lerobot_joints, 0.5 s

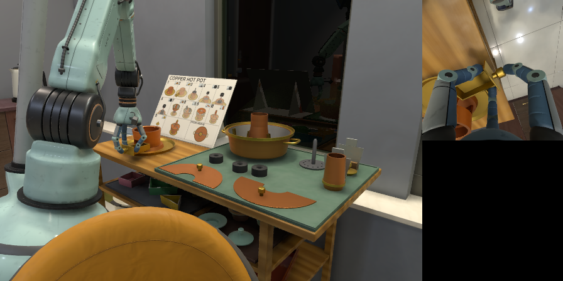R joints -55 21 117 -9 38 -82, 207 349 52, -8 0 -100, -80 59 6, 45, tips 0 -29 146, 26 15 146, -28 16 146. Torso joints 145. Base. Camera -163 -704 389, 55 79 -28, 82 -57 -1
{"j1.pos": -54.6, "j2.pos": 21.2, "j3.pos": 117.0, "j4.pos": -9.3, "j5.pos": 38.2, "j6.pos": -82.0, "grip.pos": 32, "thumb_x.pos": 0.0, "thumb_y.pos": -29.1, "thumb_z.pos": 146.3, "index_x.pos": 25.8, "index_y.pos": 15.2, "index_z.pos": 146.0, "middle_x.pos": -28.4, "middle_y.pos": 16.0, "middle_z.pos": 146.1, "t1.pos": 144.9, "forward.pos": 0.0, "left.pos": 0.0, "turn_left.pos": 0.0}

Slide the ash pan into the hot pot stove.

{"j1.pos": -59.5, "j2.pos": 25.4, "j3.pos": 111.8, "j4.pos": -9.9, "j5.pos": 38.0, "j6.pos": -70.0, "grip.pos": 21, "thumb_x.pos": -0.5, "thumb_y.pos": -18.5, "thumb_z.pos": 142.6, "index_x.pos": 19.6, "index_y.pos": 12.0, "index_z.pos": 144.4, "middle_x.pos": -15.5, "middle_y.pos": 5.1, "middle_z.pos": 140.1, "t1.pos": 144.9, "forward.pos": -0.1, "left.pos": 0.1, "turn_left.pos": 0.0}
